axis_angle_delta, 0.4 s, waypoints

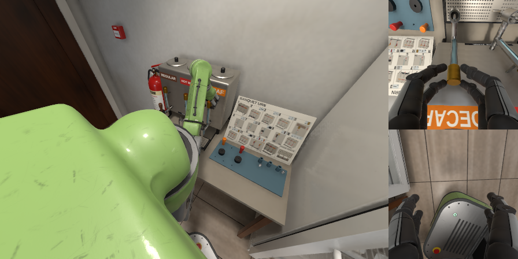R 224 -234 436, -3 -15 -99, -89 -45 9, 126, tips 18 -74 147, 18 74 147, -18 74 147, -18 -74 147. L 487 576 1046, 41 20 -89, -45 89 0, 24, tips 18 21 147, 18 -20 146, -18 -21 147, -18 20 147. Base. Head 58 46. Camera 75 70 1501, 37 59 -72, 85 -53 0

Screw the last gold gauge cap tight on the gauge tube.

right position: 0.0 0.0 0.0; rotation: 0.91 -0.41 0.01 0.1; thumb: 0.0 0.0 0.0; index: 0.0 0.0 0.0; middle: 0.0 0.0 0.0; ring: 0.0 0.0 0.0
left position: -0.1 -0.1 0.0; rotation: -0.41 -0.20 0.89 52.2; gripper: 2.5; thumb: 0.0 0.0 0.0; index: 0.0 0.0 0.0; middle: 0.0 0.0 0.0; ring: 0.0 0.0 0.0
base: 0.0 0.0 0.0
